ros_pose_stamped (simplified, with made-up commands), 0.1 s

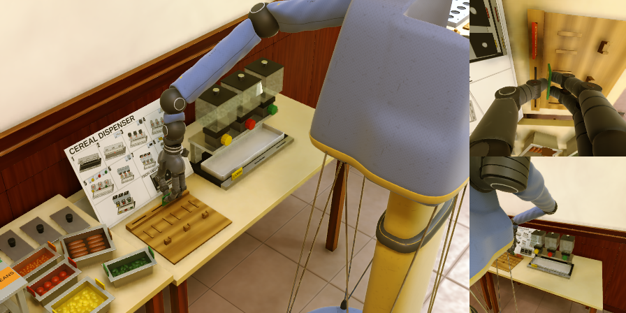R 672 238 87, 1 17 -98, -100 4 0, 0, tips 0 -10 177, 15 12 178, -15 12 178. Base. Camera -560 1402 1522, 50 -62 -60, -78 -63 1
pose: {position: {x: 0.6722, y: 0.2375, z: 0.0873}, orientation: {x: -0.690, y: 0.719, z: 0.060, w: 0.063}}
gripper: {position: 0.0000}
thumb: {thumb_x: 0.0000, thumb_y: -0.0103, thumb_z: 0.1765}
index: {index_x: 0.0152, index_y: 0.0123, index_z: 0.1780}
middle: {middle_x: -0.0152, middle_y: 0.0119, middle_z: 0.1782}
base: {forward: 0.0000, left: 0.0000, turn_left: 0.000}

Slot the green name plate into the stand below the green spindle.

pose: {position: {x: 0.6454, y: 0.1904, z: 0.0943}, orientation: {x: -0.690, y: 0.719, z: 0.062, w: 0.061}}
thumb: {thumb_x: 0.0000, thumb_y: -0.0023, thumb_z: 0.1728}
index: {index_x: 0.0152, index_y: 0.0062, index_z: 0.1756}
middle: {middle_x: -0.0152, middle_y: 0.0049, middle_z: 0.1754}
base: {forward: 0.0001, left: 0.0001, turn_left: 0.000}
